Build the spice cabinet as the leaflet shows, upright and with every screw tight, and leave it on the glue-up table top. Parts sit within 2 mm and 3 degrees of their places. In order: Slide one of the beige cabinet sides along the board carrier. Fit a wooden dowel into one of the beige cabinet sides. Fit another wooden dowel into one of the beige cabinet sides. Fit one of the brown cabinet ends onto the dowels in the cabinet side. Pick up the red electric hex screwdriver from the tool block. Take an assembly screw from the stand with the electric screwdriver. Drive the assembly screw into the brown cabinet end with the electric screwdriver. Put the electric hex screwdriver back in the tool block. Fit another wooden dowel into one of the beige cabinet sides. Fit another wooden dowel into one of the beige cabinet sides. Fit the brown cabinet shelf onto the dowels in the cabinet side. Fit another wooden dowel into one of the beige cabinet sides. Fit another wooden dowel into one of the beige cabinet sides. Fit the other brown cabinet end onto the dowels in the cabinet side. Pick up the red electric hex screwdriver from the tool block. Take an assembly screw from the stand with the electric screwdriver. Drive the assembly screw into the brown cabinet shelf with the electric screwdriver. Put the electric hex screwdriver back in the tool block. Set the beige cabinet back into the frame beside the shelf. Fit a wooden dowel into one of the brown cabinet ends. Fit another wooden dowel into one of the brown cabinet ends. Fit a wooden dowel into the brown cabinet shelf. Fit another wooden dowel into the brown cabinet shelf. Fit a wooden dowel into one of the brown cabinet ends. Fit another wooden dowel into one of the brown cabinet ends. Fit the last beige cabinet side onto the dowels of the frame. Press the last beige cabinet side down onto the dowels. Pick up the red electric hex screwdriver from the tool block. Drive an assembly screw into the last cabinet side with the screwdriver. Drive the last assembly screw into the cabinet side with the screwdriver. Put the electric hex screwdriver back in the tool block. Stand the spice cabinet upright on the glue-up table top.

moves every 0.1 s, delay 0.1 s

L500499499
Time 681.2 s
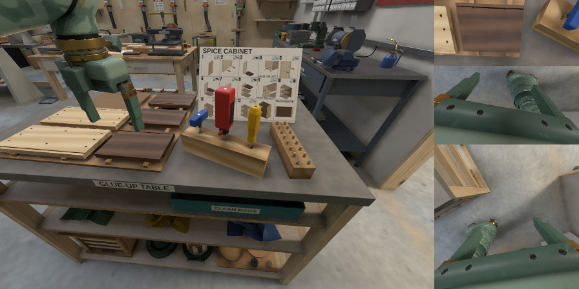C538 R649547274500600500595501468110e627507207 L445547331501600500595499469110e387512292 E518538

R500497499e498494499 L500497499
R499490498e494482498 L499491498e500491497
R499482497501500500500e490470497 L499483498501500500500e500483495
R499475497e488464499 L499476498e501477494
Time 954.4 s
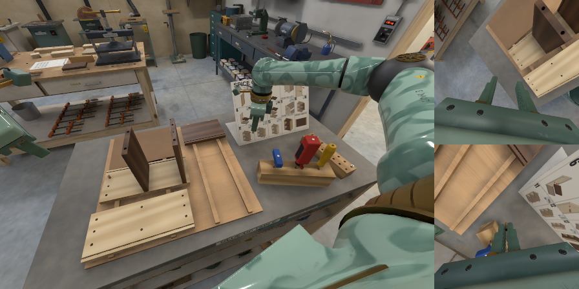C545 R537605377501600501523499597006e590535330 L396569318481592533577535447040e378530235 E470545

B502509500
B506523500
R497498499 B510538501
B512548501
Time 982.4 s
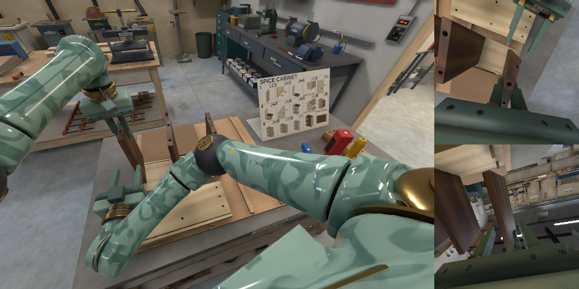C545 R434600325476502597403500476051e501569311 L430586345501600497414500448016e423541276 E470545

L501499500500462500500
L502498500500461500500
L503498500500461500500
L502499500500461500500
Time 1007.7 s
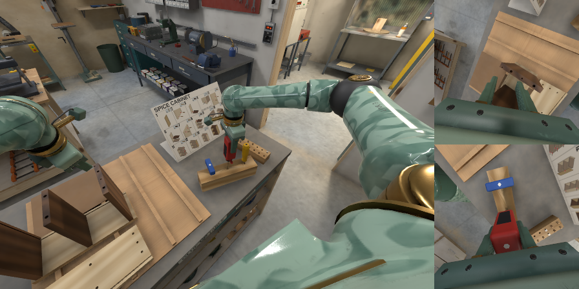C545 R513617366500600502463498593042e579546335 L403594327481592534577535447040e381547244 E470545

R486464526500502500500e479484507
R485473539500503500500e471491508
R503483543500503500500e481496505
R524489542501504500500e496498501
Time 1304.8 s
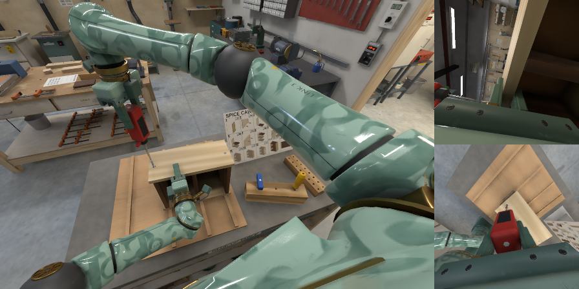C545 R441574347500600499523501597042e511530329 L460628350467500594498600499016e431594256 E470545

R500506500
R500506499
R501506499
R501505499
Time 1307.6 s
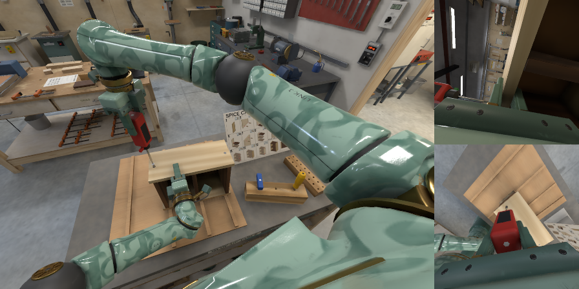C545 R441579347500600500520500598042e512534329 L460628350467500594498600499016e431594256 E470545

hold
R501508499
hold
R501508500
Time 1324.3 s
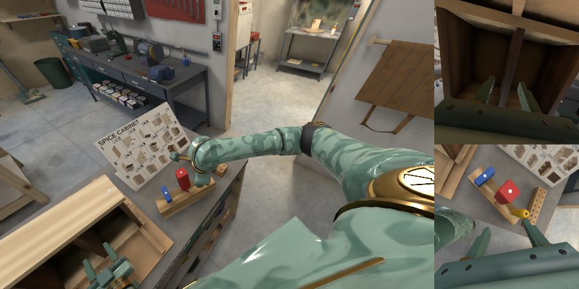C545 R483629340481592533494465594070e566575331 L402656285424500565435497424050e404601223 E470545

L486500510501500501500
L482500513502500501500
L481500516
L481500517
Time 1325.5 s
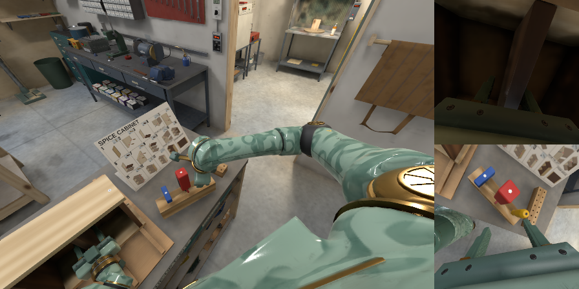C545 R483629340481592533494465594070e566575331 L385656299424498565435499424050e402596232 E470545

L500499500500500500460
L500500500500500500460
L502500500
hold
hold
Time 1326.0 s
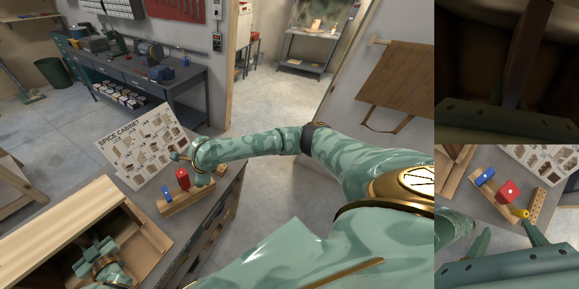C545 R483629340481592533494465594070e566575331 L384656299424498565435498424016e402596232 E470545

L502488500
L502476500
L500464502
L498462502
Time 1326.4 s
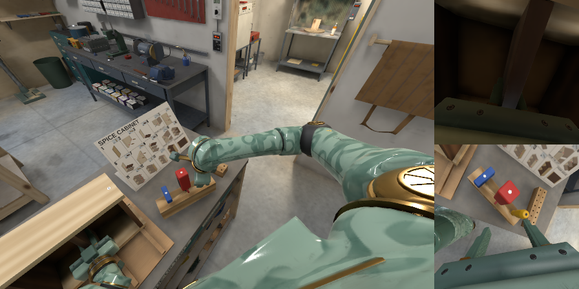C545 R483629340481593533494466594070e567575330 L385650298424503564435498424016e397592230 E470545

L499469502
L500481502
hold
hold
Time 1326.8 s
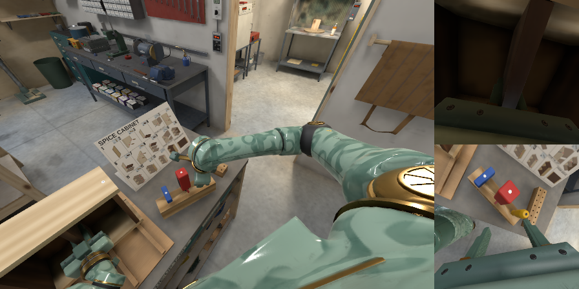C545 R483629340481592533494466594070e567575330 L385644298424501565435498424016e393589229 E470545

hold
hold
hold
Re500505500 Le497500501
R501499499 L501494499
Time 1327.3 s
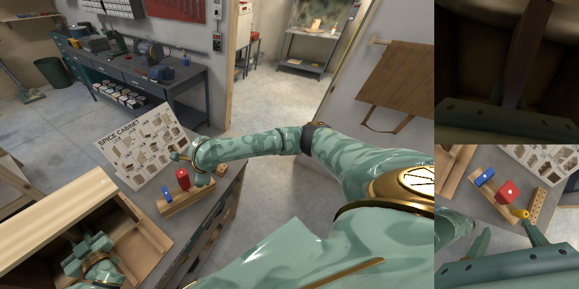C545 R483629340481592533494465594070e567575330 L385643299424501565435498424016e393589229 E470545

Re500506502 Le494504498
R501498499e499507504 Le493506497
Re499509505 L501495499e491509497
Re499508505 Le491508497
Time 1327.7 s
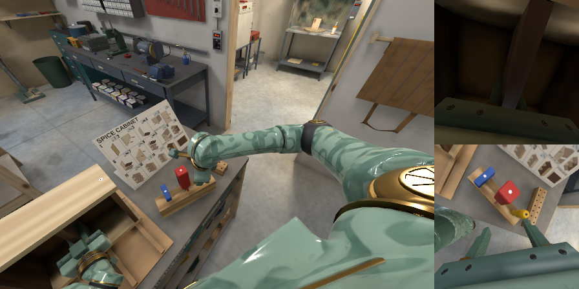C545 R483624339481592533494465594070e567573331 L385638298424501565435498424016e390586228 E470545

Re499509505 Le491510496
Re499509506 Le491511496
R501498499e498510506 Le490512496
Re498510507 Le490512496
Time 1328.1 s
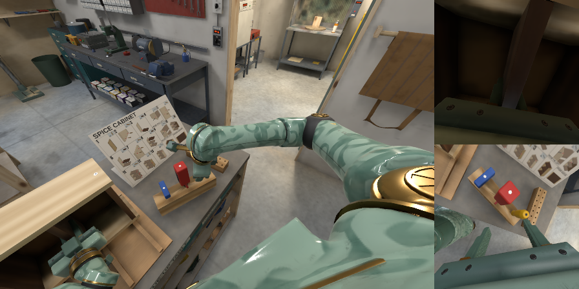C545 R483615339481592533494465594070e566569333 L385630297423501564436498424016e386582226 E470545

Re498510507 L501494500e490512496
Re498509507 Le491513496
Re497509507 Le491512496
Re497509507 Le491512496
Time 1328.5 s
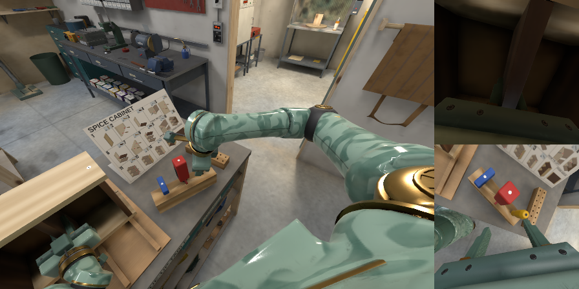C545 R484607338481592533494465594070e566564334 L386622296424501564436498424016e384578224 E470545

Re497508507 Le492513496
Re497507507 Le492513496
R501500499e497507506 Le493512497
Re497506505 Le494511498
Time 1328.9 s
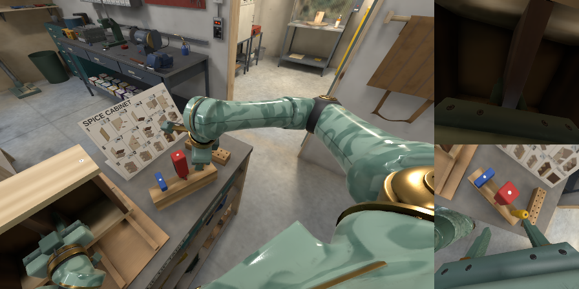C545 R485597336481592533494465594070e566558336 L387612295423501564436498423016e380574221 E470545

Re498505505 Le495509498
Re498504504 L501495499502501502500e495508498
Le497507498
hold
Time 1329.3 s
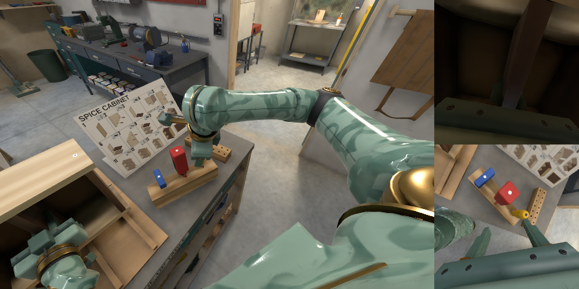C545 R486592335481592533494465594070e565554337 L387606294424501565435498424016e379572219 E470545

R501500499e500502501 L501496499e499504501
L501496499502500502500
hold
hold
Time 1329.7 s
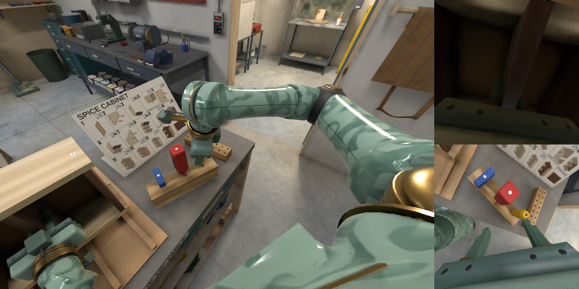C545 R486590335481592533494465594070e565553337 L388605294424500565435498424016e379571219 E470545

hold
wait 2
E503500
E518500
E545500
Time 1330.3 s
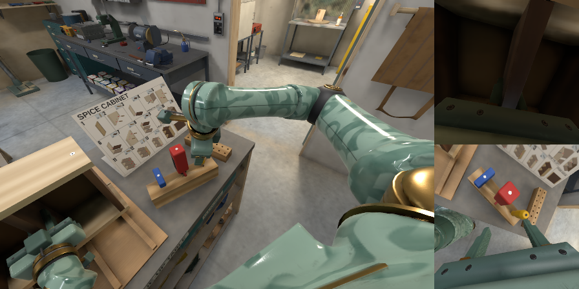C545 R486591335481592533495465594070e566553337 L388605295424500565435498424016e379571219 E470545

E579500
E610500
E635500
E648500
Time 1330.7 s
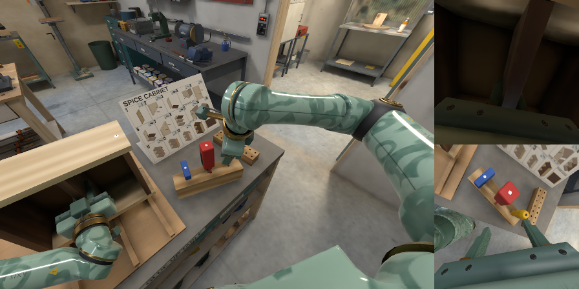C545 R514591335491592537519465592070e591553316 L409605322444500583417498444016e380571252 E486545

R501499498 E649500
E640500
E618500
E587500
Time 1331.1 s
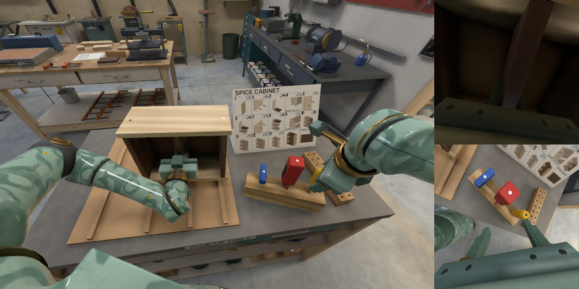C545 R573591307514592535569465563070e624553246 L479605358503500600400498503016e415571318 E521545

E551500
hold
hold
hold
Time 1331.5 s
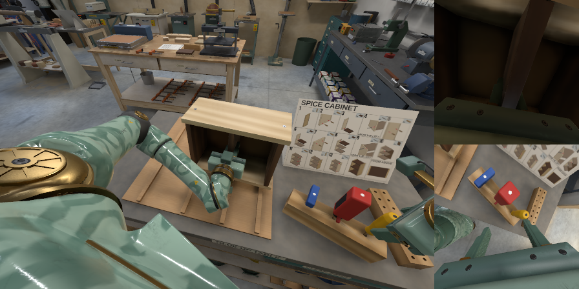C545 R592591282524592530585465540070e623553209 L518605359533500594406498533016e445571340 E539545

hold
hold
hold
L492493503503497496500
L484491509505493492500
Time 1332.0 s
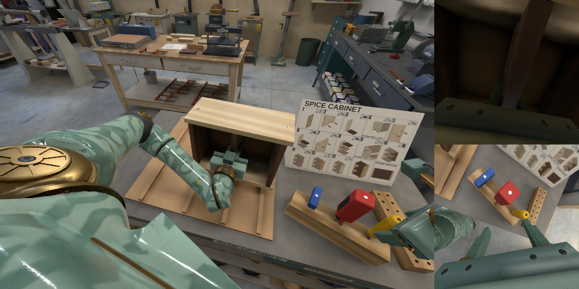C545 R592591282524593529585465539070e623553208 L518604359532500595405500532016e445572340 E539545

L474489516506489488500
L468488520507487486500
L465487522507486485500
L465487521507485485500e486508491
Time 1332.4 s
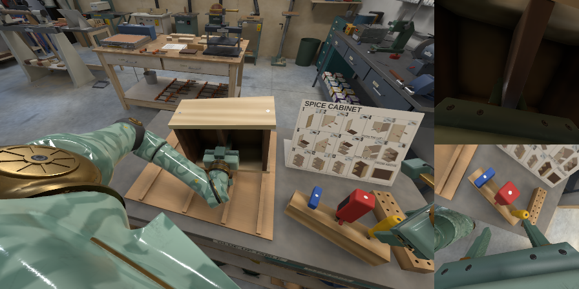C545 R592591282524592529585465539070e623553208 L507602367514490598403516516016e440576337 E539545

L465487521508485485500e487507492
L465487521508486486500e488506492
L465488520508486486500e488506492
L464487520507486485500e489508490
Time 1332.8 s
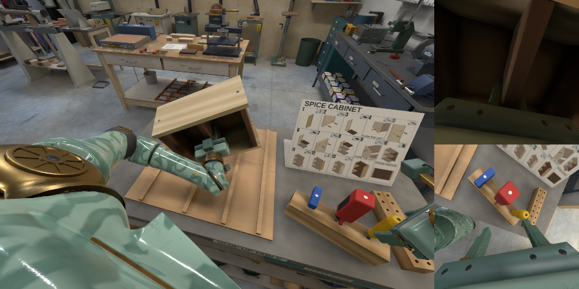C545 R592591282524592529585465539070e623553208 L490599377484481597409541493016e433581331 E539545

L465488520507486486500
L465488520507486486500
L464488520508485486500
L464488519508486486500e497509491
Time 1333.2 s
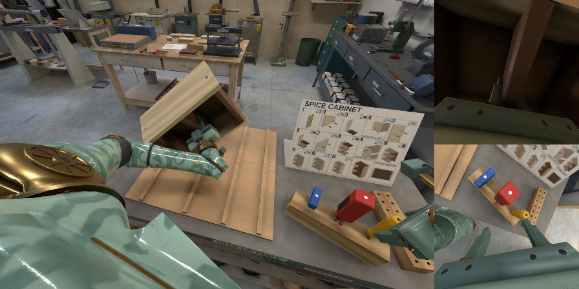C545 R592591282524592529585465539070e623553208 L475596387458482589425562478016e429585327 E539545

L465489518507486487500e499507493
L466489518507486487500e501504498
L467489518507486486500e503501501
L467490518507486486500e503499502
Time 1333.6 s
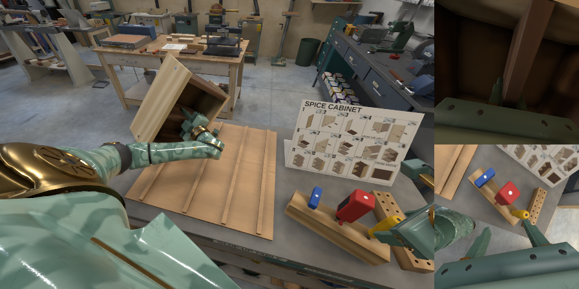C545 R593591282524592529585465539070e623553208 L462594394438486578444578470016e430587325 E539545

L465491517507485487500e504498503
L464492515508485487500e504498504
L462494513509485488500e503497504
L461497511510486489500e502496504
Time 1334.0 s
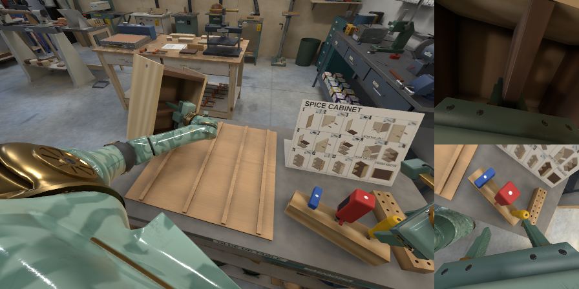C545 R593591282524592529585465539070e623553208 L444594402418498558475591468016e432588326 E539545

L458501509511486490500e501496503
L458504505511486492500e500497503
L458508501511486494500e499498502
L459512497511487496500e498499501
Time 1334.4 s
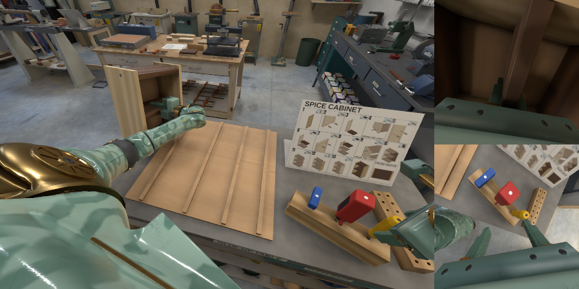C545 R593591282524592529585465539070e623553208 L426598406408504538496598480016e433587327 E539545

L461514494512489499500e498500499
L464515491511490501500e498501498
L471512490509492502500e499501499
L480508492506495502500
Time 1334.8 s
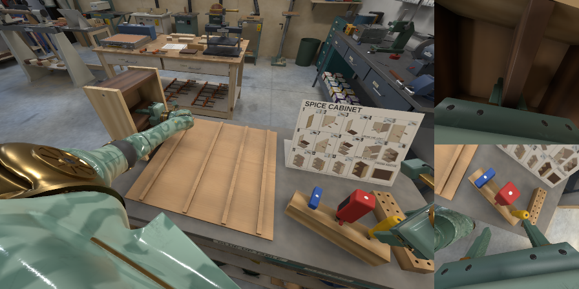C545 R593591282524592529585465539070e623553208 L410607403403503524502600496016e433587327 E539545

L490500495503498503500
hold
hold
hold
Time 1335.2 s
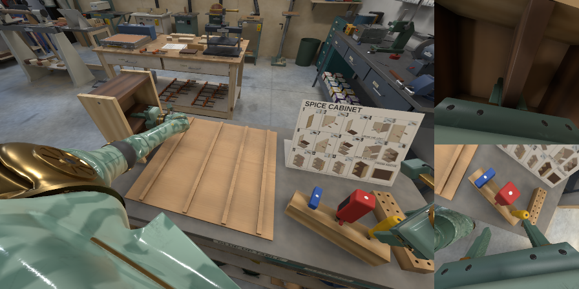C545 R593591282524592529585465539070e623553208 L408608402402502522501600497016e433588326 E539545

hold
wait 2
L502492497
L502492496
hold
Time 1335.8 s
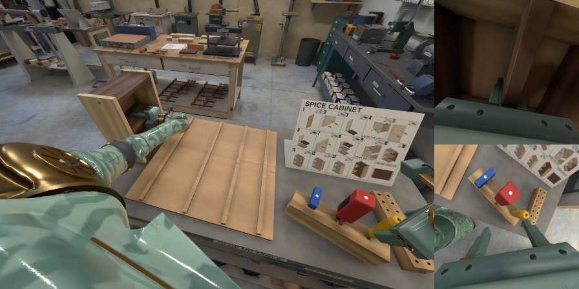C545 R593591282524592529585465539070e623553208 L408608402402501522501600497016e432588326 E539545

L500494498
hold
hold
hold
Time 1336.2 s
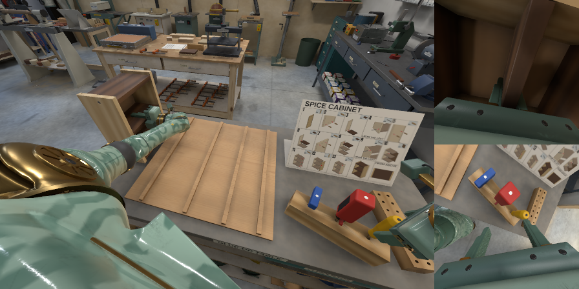C545 R593591282524592529585465539070e623553208 L408608402402501522501600497016e432588326 E539545

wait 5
R501499496
R502499495
hold
hold
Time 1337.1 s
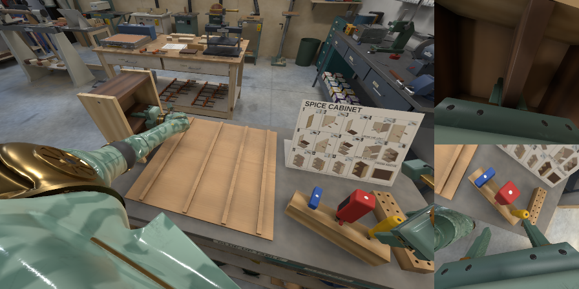C545 R593591281524592529585465539070e624553207 L408608402402501522501600497016e432588326 E539545

hold
hold
L500496498502500503500
L500498499
L500500500501501503500
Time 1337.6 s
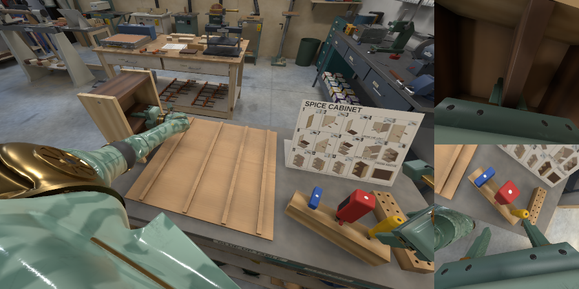C545 R593591281524592529585465539070e624553207 L408608402402500522500600499016e433588326 E539545

L500499500501501503500
L500499500
L500499499501500503500
L500499499501500503500
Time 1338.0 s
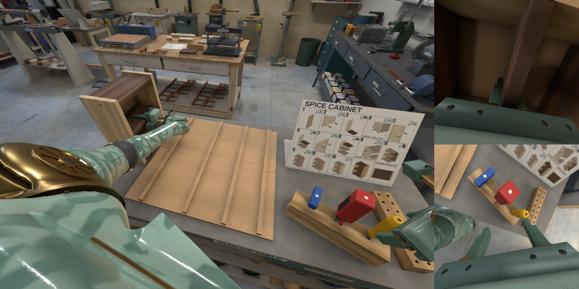C545 R593591281524592529585465539070e624553207 L407611403403499523499600499016e435588327 E539545

L500499499
L500499498
L501500498
L501501498
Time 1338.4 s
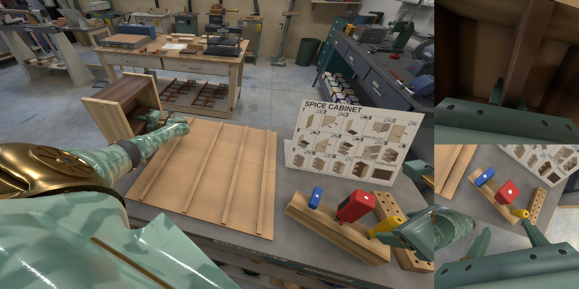C545 R593591281524592529585465539070e623553207 L407612403403498523498600499016e436588327 E539545

L501503498
L500496499500500501500
L501496498
L501496498501500502500
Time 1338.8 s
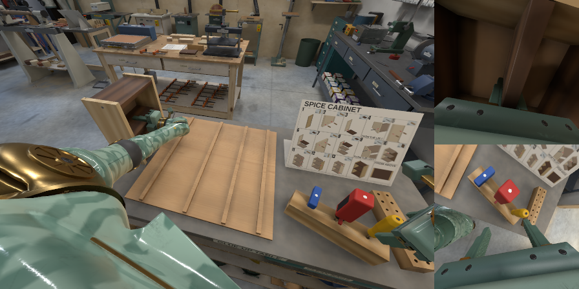C545 R593591281524592529585465539070e623553207 L407613404403499523499600499016e436588328 E539545

hold
hold
hold
L501498498
L501500498
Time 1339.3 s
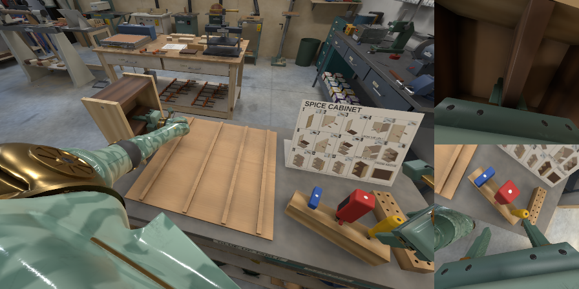C545 R593591281524592529585465539070e623553207 L407613404403499523499600499016e436588328 E539545

L501501498
hold
hold
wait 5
R499499501
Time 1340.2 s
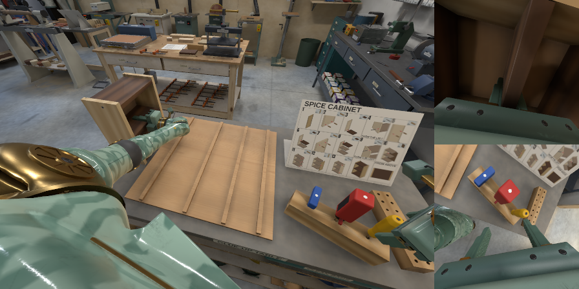C545 R593591281524592530585465539070e623553208 L407613404403499523498600499016e436588328 E539545

hold
hold
hold
L500496499500500501500
hold
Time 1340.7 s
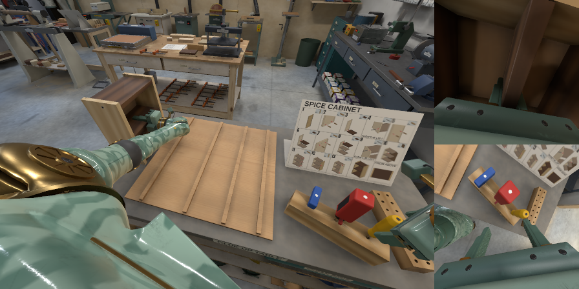C545 R593591282524592529585465539070e623553208 L407613404403499523499600499016e436588328 E539545

hold
hold
hold
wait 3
L501498498500500500534
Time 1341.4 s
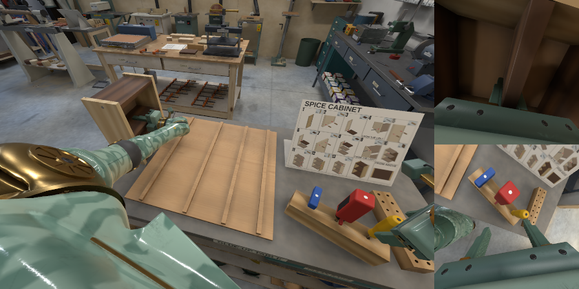C545 R593591282524592529585465539070e623553208 L407613404403499523499600499016e436588328 E539545

hold
hold
L500502500
L501502500
